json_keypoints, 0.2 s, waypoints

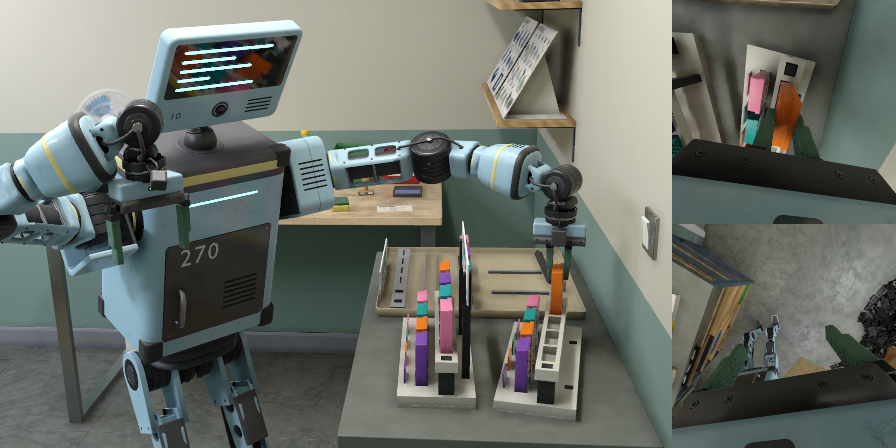R 380 -299 410, 0 -1 -100, 0 -100 1, 110. L 547 591 184, 0 1 -100, 84 55 0, 23. Base. Camera 1597 -899 833, -74 61 -28, 64 77 -3
{"right": {"points": [380.7, -298.5, 530.1, 380.3, -234.3, 409.7, 380.4, -364.3, 410.5]}, "left": {"points": [547.1, 589.8, 304.1, 565.0, 602.9, 184.2, 528.7, 579.1, 184.0]}, "base": [0.0, 0.0, 0.000]}

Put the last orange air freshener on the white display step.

{"right": {"points": [380.5, -298.5, 530.2, 380.1, -234.3, 409.8, 380.2, -364.3, 410.7]}, "left": {"points": [547.0, 589.8, 300.1, 555.4, 596.6, 180.2, 538.3, 585.4, 180.1]}}
